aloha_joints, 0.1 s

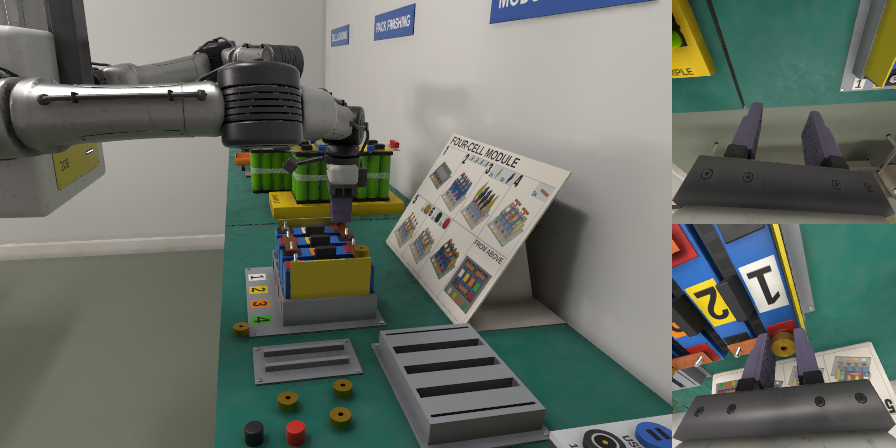R joints 95 12 -102 81 96 -80 -108, 562 -1 881, 0 0 -100, 7 100 0, 24. L joints 107 47 -98 116 102 -89 56, 460 199 990, 0 0 -100, -20 -98 0, 46. Torso joints 229. Base. Camera 413 -902 1164, 15 94 -32, 99 -15 2
[1.860, 0.826, -1.710, 2.019, 1.776, -1.553, 0.975, 0.49, 1.649, 0.218, -1.785, 1.416, 1.679, -1.393, -1.888, 0.26, 0.229, 0.000, 0.000, 0.000]

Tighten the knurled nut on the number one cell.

[1.859, 0.826, -1.711, 2.020, 1.775, -1.552, 0.975, 0.49, 1.667, 0.214, -1.813, 1.416, 1.703, -1.370, -1.359, 0.15, 0.229, 0.000, 0.000, 0.000]
